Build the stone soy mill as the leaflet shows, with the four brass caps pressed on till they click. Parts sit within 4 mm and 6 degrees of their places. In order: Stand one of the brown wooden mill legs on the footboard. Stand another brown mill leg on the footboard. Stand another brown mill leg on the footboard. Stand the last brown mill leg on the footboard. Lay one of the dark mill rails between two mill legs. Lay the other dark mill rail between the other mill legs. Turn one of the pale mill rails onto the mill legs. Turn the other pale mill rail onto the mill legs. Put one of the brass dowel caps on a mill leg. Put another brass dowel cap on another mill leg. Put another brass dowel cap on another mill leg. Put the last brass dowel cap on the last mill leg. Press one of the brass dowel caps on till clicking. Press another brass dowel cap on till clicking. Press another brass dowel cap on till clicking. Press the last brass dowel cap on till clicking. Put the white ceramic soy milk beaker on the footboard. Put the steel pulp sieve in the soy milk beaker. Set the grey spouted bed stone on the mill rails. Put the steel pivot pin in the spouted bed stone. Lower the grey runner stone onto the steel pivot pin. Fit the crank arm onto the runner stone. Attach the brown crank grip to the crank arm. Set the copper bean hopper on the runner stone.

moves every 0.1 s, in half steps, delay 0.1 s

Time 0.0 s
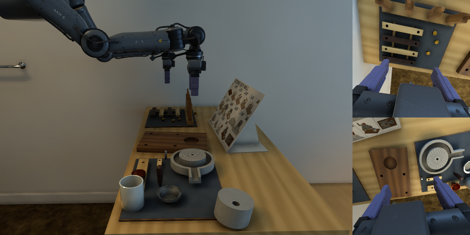C518 R513563510500600500501500400094e424513490 L481577643500600500501500400094e397530612

hold
R500494500 L500496500
R500484500e500484500 L500484500e500484500
R500478500e500474500 L500476500e500474500
R500482500e500478500 L501480502e500478500
R500494500
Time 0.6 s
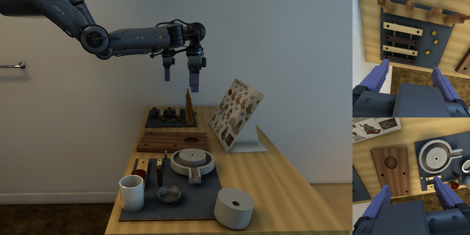C518 R513559510500600500502500400094e424509490 L482573643500600500501500400094e397526612

hold
hold
L502500499
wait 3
B502499497
B512496485
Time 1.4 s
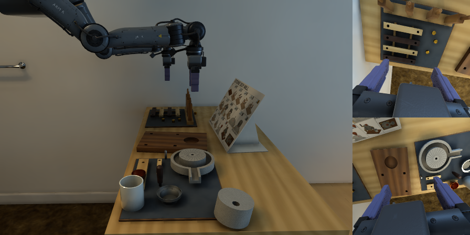C518 R513559510500600500501500400094e425508490 L482573643500600500501500400094e397526612

B526491467
B538485452
B545482443
B545482442
L498500501 B540484448
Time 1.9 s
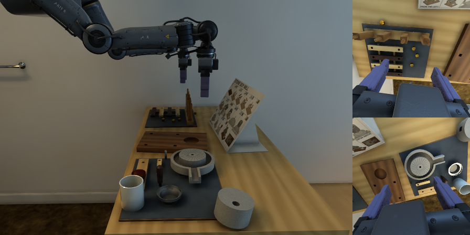C518 R523559483500600500488500401094e432508475 L510573618500600500488500401094e422526599

R497502502 B530488461
B516494480
hold
hold
hold
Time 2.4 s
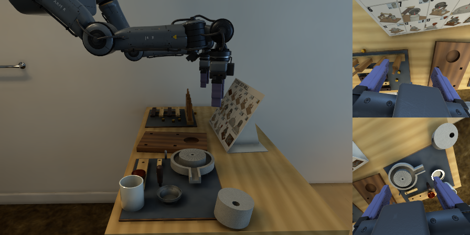C518 R529559457500600500476500403094e438509460 L532573593500600500476500403094e443526586

hold
hold
hold
L489512512500496500460
L474526526500490500460
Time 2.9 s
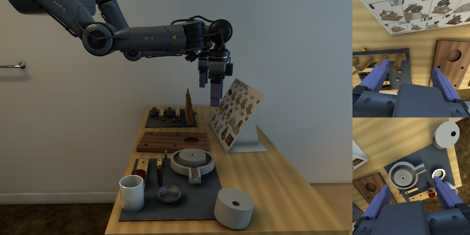C518 R528559458500600500476500403094e438509461 L531573594500600500476500403094e442526586

L461540539500484500460
L454546548500482500500
L451550550500482500500
L453548549500482500464
L461538539500484500500
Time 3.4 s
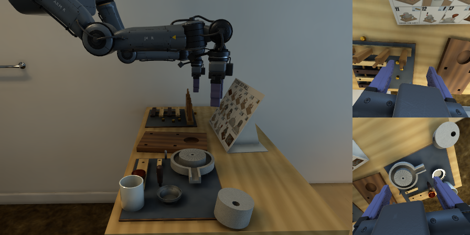C518 R528559458500600500476500403094e438509461 L520585606500600500492500400058e430530587

L474526526500490500500
L487514513502494499500
hold
hold
hold
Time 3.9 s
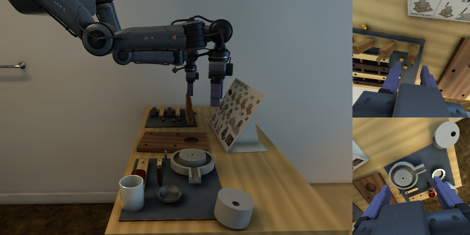C518 R528559458500600500476500403094e438509461 L515590611500600500499500400044e427531587

hold
L500518500500498500500
L499536498500494500500
L498546497
L501550497500498500500
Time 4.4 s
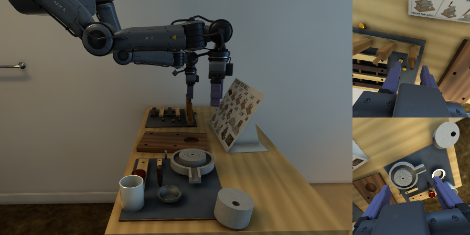C518 R528559458500600500476500403094e438509461 L515595611500600500502500400044e428531587

L502550499
L500546500
L498536501
L500524500
L500512500
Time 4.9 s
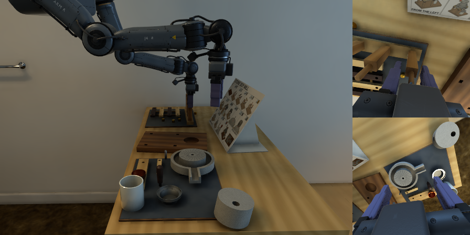C518 R528559458500600500476500403094e438509461 L515607611500600500502500400044e430530586

hold
hold
L500500500500500500460
L500500500500500500460
L500500500500500500460
hold
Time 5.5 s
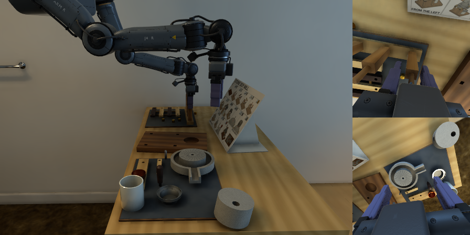C518 R528559458500600500476500403094e438509461 L514608611500600500502500400042e430530586

L500500500500500500465
hold
hold
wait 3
L499472498
L494446490
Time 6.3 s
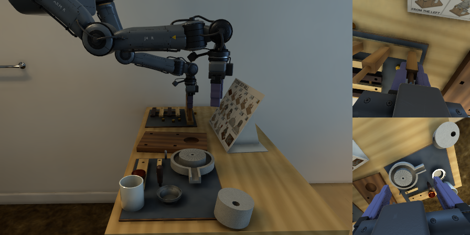C518 R528559458500600500476500403094e438509461 L514607611500600500502500400023e430530586

L474450459500502500500
L451468427
L439486411499504503500
L438496409498504501500
L439498411500504500500
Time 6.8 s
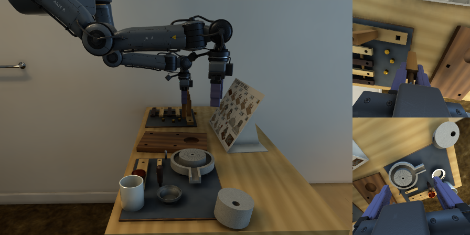C518 R528559458500600500476500403094e438508461 L504597595500600500500500400023e417533583

L438500409500504500500
L439500411500504500500
L441500410498504501500
L441502410498504501500
L439502411500504500500
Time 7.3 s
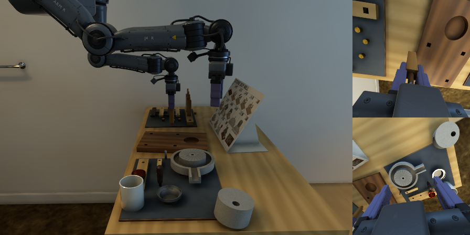C518 R528559458500600500476500403094e438508461 L485597567500600500496500400023e398533584

L439500411500504500500
L439500411498504501500
L441500410498504501500
L441500410500504500500
L444504415500504500500
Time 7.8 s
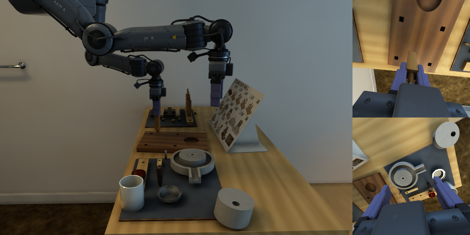C518 R528559458500600500476500403094e438509461 L468597542501600501492501400023e395533591

L448510422498504501500
L460520440
L474526459
L487518480
L496506493500502500500
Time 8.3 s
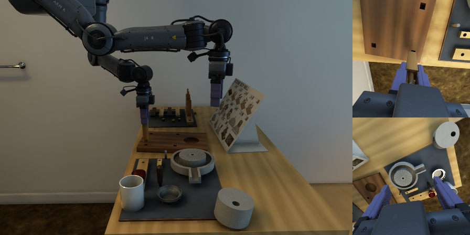C518 R528559458500600500476500403094e438509461 L459602528500600500490500400023e397533590

hold
hold
hold
L500502500
L502506499
L503508498
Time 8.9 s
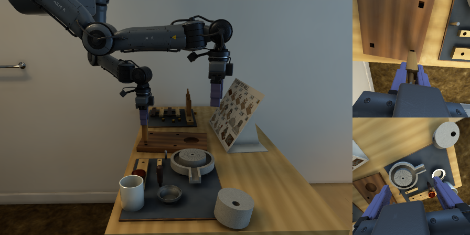C518 R528559458500600500476500403094e438509461 L459603527500600500490500401023e397533589

L503508498
L502510499
L502510499
L500510500
L501510502
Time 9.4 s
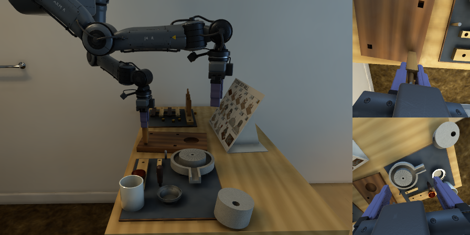C518 R528559458500600500476500403094e438509461 L459605527500600500489500401023e396533587

L501510502500500500500
L500510500
L500510500
L500510500
L501506502
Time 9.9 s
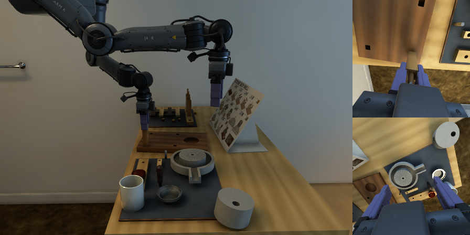C518 R528559458500600500476500403094e438509461 L459608527500600500489500401023e396533586

L501504502
hold
hold
L500500500
hold
hold
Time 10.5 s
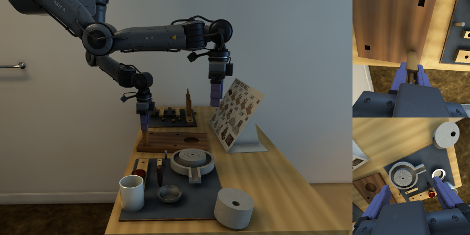C518 R528559458500600500476500403094e438509461 L459608527500600500489500401023e396533585

hold
L500500500500500500512
hold
hold
hold
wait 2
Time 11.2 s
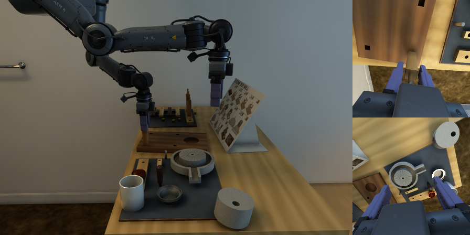C518 R528559458500600500476500403094e438509461 L459608527500600500489500401035e396533585

L500490500
L501468502
L502442503
L503420505500502500500
L510418520500508500509
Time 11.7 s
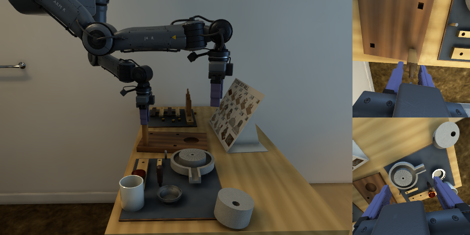C518 R528559458500600500476500403094e438509461 L459599527500600500489500401035e397533589

L529444553501522502500
L541472580501532502500
L546490587500534500500
L547498589500536500500
L548500588500536500500
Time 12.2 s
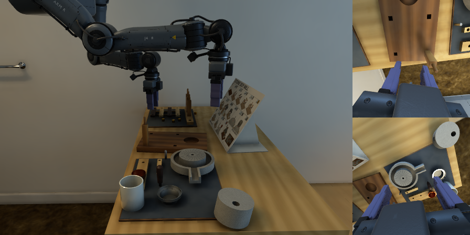C518 R528559458500600500476500403094e438509461 L469588545500600500465500406044e395532595

L548502588502536499500
L547504589502536499500
L547502589500536500500
L547500586500536500500
L548502588502536499500
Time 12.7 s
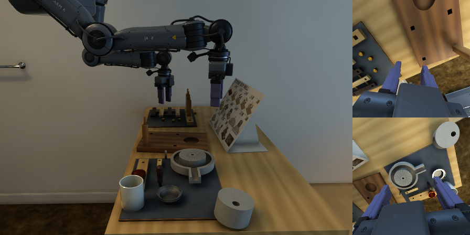C518 R528559458500600500476500403094e438509461 L482589570499600499435499424044e392533586

L549502589502536499500
L548500588502536499500
L547500586502536499500
L547500589500536500500
L547500589500536500500
